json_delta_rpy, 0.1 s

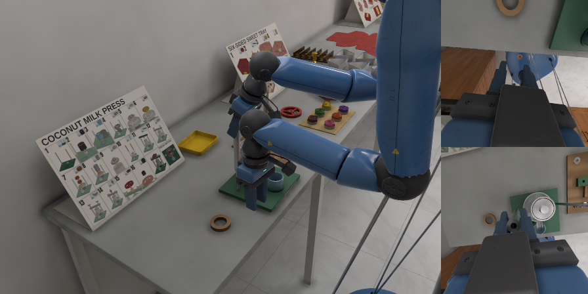R 494 180 237, 40 9 -91, 23 -97 1, 24. L 330 270 127, 0 0 -100, 10 -99 0, 31. Base. Camera -210 829 788, 65 -54 -54, -67 -74 -6

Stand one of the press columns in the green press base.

{"right": {"position": {"x": 0.2, "y": -0.4, "z": -17.1}, "grip": 0.10}}
